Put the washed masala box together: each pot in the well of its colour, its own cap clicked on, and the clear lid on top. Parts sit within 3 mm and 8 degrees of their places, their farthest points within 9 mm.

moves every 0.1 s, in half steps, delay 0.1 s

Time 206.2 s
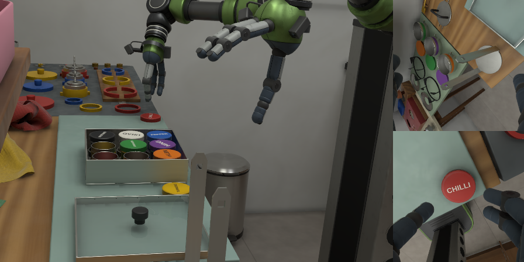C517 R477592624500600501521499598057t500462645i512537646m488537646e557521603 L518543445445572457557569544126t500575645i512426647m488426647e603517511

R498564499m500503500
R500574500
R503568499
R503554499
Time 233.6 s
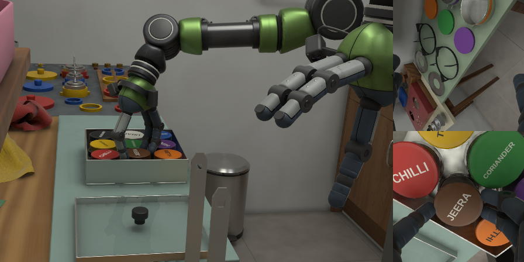C517 R477596517501600501559499581052t500464645i512533647m488533646e571521529 L530543372445572457557569544126t500575645i512426647m488426647e616517438

R502490501
R502482501t500499500
R502472501
R502466501i500501500m500501500
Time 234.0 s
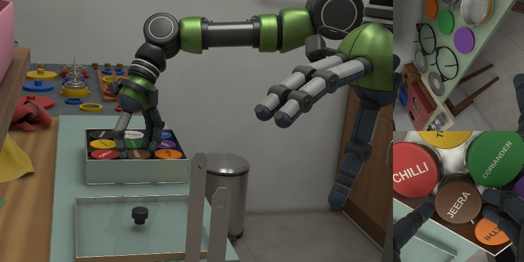C517 R477595517501600501559499581056t500462645i512536647m488536646e571521529 L530543372445572457557569544126t500575645i512426647m488426647e616517438

R502472501m500501500
hold
hold
hold
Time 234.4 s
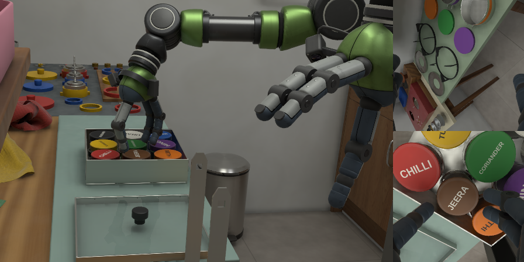C517 R477591517501600501559498581057t500462645i512537646m488536646e572521529 L530543372445572457557569544126t500575645i512426647m488426647e616517438

hold
R503502499499500502500t500504500i500496500m500496500
R502504501t500512500i500488500m500488500
R502506501498500504500i500488500
R502506501t500512500i500488500m500488500
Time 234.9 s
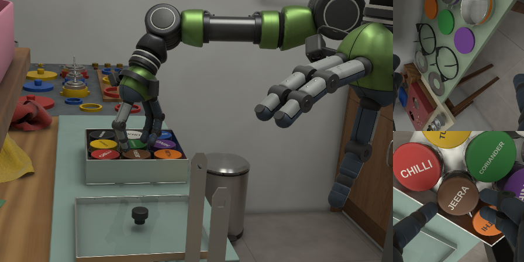C517 R477591517501600500559499581039t500471645i512528647m488528646e572521529 L530543372445572457557569544126t500575645i512426647m488426647e616517438

R504508502t500503500i500497500m500497500
R504508502t500511497i500491498m500491498
Rt500502500i500498500m500498500
Rt500510497i500491498m500492498
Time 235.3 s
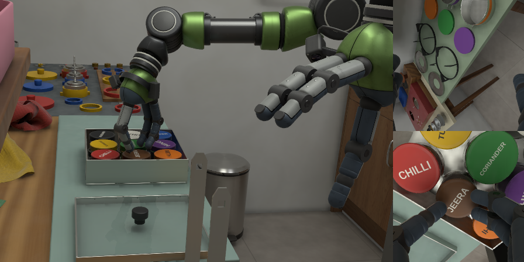C517 R477593517500600500559500581022t500481644i512520646m488520646e572521529 L530543372445572457557569544126t500575645i512426647m488426647e616517438

Rt500497502i500501501m500502501
Rt500504499i500496499m500496499
Rt500496502i500503501m500503501
Rt500497501m500502501
R502502501
R502510501
R502518501
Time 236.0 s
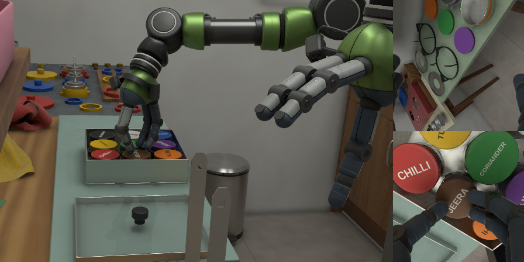C517 R477593517500600500559500581024t500479645i512520646m488520646e572521529 L530543372445572457557569544126t500575645i512426647m488426647e616517438

R504526502
R504530500
R506538501
R506540501501500498500
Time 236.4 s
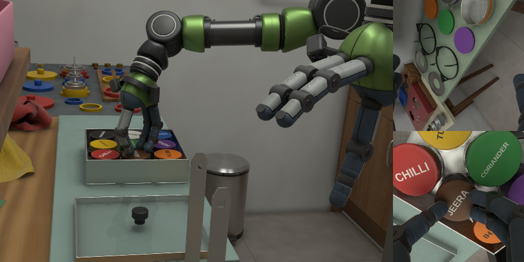C517 R477595517499600500559501581024t500479645i512520646m488521646e572521529 L531543372445572457557570544126t500575645i512426647m488426647e616517438

Ri500501501m500501501
R505530503t500503499i500498500m500498500
R504514502t500508498i500494499m500494499
R502498501t500513496i500490498m500490498
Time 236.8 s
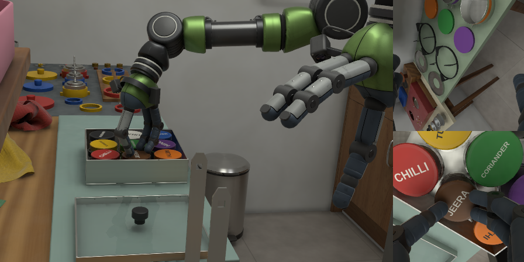C517 R477595517499600500559501581024t500479644i512520645m488521645e571521529 L531543372445572457557570544126t500575645i512426647m488426647e616517438

R500484500t500516495i500488497m500488497
R515474501t500509497m500491498
R546474507t500488505i500508503m500508503
R579486514
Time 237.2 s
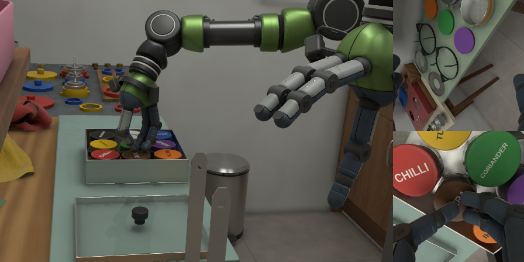C517 R478593518500600500559500581000t500493640i512510643m488510643e575521529 L530543372445572457557569544126t500575645i512426647m488426647e616517438

R596500516m500509503
R585510515
R553516511
R524522506
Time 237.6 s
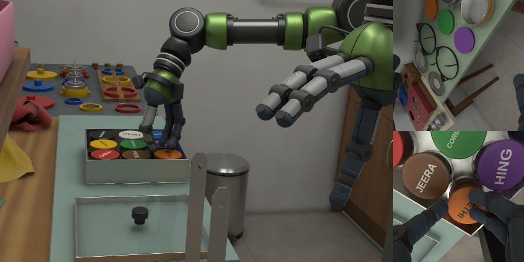C517 R492593520500600500559500581024t500479646i512520647m488520646e587520528 L531543372445572457557570544126t500575645i512426647m488426647e616517438

R508528502
R504530500
R506538501t500499500
R508540502
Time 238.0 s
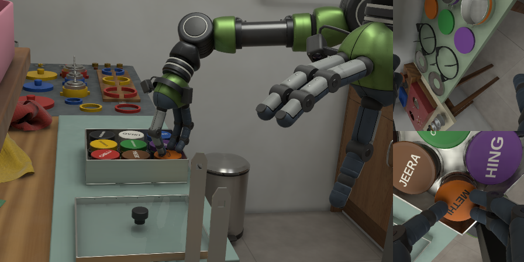C517 R493595520499600500559500581024t500479645i512521646m488521646e587520528 L531543372445572457557570544126t500575645i512426647m488426647e616517438

hold
R506530501t500502500
R502514501t500507499i500496500m500497500
R502498501t500512496i500492498m500492498
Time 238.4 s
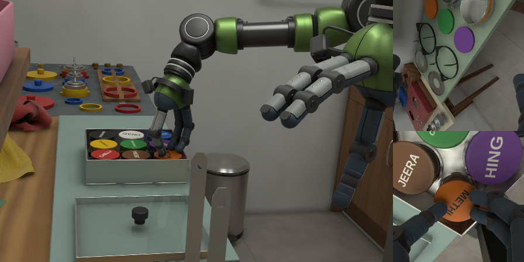C517 R493595520498600500559501581025t500478645i512520645m488520645e587520528 L531543372445572457557570544126t500575645i512426647m488426647e616517438

R500484500t500515495i500490497m500490497
R496476516m500492498
R489476544t500490504i500506503m500506503
R486488572
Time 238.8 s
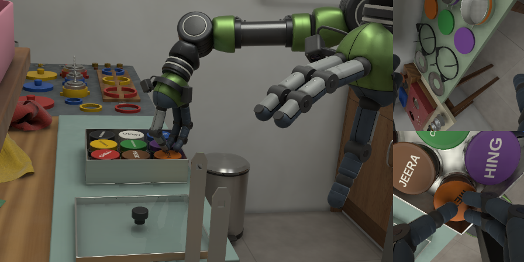C517 R493594521500600500559500581003t500492640i512512643m488512643e588520528 L530543372445572457557569544126t500575645i512426647m488426647e616517438

R481500588
R484510578
R490516552i500501500
R495522525
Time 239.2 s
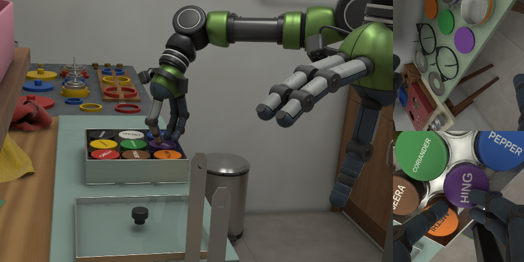C517 R490593533500600500559500581023t500479645i512520647m488520647e583521526 L530543372445572457557570544126t500575645i512426647m488426647e616517438

R502526508
R505530503
R506538501
R506540501i500501501m500502501
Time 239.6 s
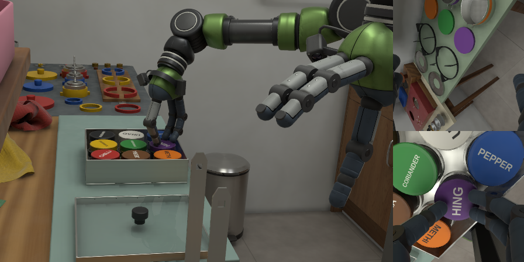C517 R490595536499600500559501581024t500478645i512520646m488519646e581521526 L531543372445572457557570544126t500575645i512426647m488426647e616517438

hold
R504530502t500501500i500500501m500500501
R502514501t500505499i500497500m500497500
R502498501t500510498i500493499m500493499
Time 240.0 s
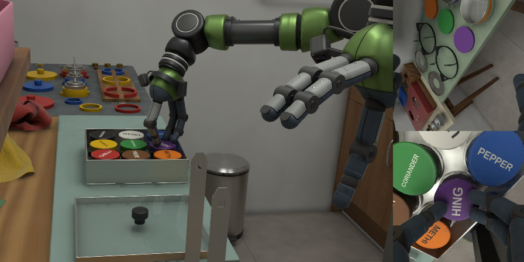C517 R490595536499600500559501581024t500478645i512520646m488519645e581521526 L531543372445572457557570544126t500575645i512426647m488426647e616517438

R500484500t500514496i500491498m500491498
R498478499t500510497
R501478498t500492503i500506502m500506502
hold
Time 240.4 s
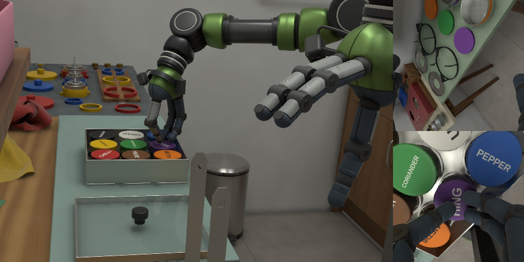C517 R489593536500600500559500581005t500490641i512512644m488512644e581521526 L530543372445572457557569544126t500575645i512426647m488426647e615517438

hold
hold
hold
hold
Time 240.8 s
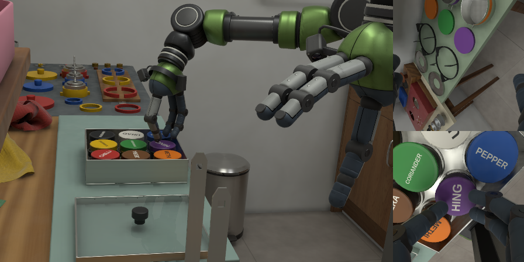C517 R490592536500600500559500581024t500479646i512520647m488520647e581521526 L530543372445572457557569544126t500575645i512426647m488426647e616517438

hold
R500500500
hold
R500500500
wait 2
R494500531
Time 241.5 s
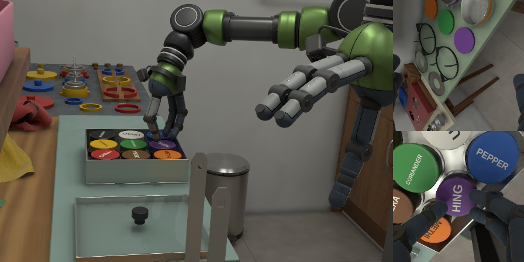C517 R489592536500600500559500581024t500479646i512520647m488520647e581521526 L530543372445572457557569544126t500575645i512426647m488426647e616517438

R490500560
R485504585
R483508589
R488514567
